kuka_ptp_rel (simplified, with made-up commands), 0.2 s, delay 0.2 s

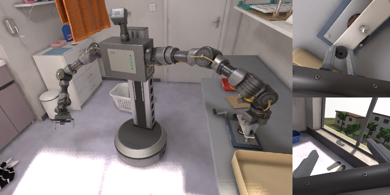R joints 35 56 -87 80 30 35 -142, 538 -302 707, 60 80 -7, 74 -53 41, 110. L joints -55 121 -5 38 -54 59 116, 371 829 907, 0 0 -100, -66 75 0, 25. Torso joints 631. Base. Camera 1077 644 1514, -74 -37 -56, -41 91 -7

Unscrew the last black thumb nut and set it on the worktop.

R: PTP_REL {A1 0.01, A2 0.02, A3 -0.01, A4 0.05, A5 -0.01, A6 -0.03, A7 -0.02}
L: PTP_REL {A1 0.05, A2 0.07, A3 -0.23, A4 -0.14, A5 0.02, A6 0.27, A7 -0.05}
L: GRIP(0.0)
